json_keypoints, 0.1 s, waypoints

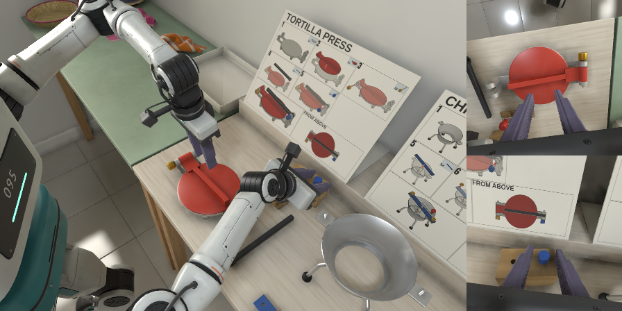R 749 85 70, 74 36 -57, 44 -90 0, 41. L 472 162 138, 14 7 -99, -44 90 0, 41. Base. Camera 432 -379 742, 13 66 -74, 98 -20 0
{"right": {"points": [661.2, 41.9, 138.5, 735.9, 113.0, 69.8, 763.0, 58.0, 69.8]}, "left": {"points": [455.6, 153.9, 256.9, 459.0, 189.6, 138.4, 485.7, 134.9, 138.3]}, "base": [0.0, 0.0, 0.000]}

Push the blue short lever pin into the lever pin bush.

{"right": {"points": [661.3, 42.4, 139.4, 743.2, 98.0, 70.2, 755.2, 73.5, 70.1]}, "left": {"points": [455.6, 154.9, 256.6, 458.9, 190.1, 138.0, 485.8, 135.5, 138.1]}, "base": [-0.1, 0.0, 0.000]}
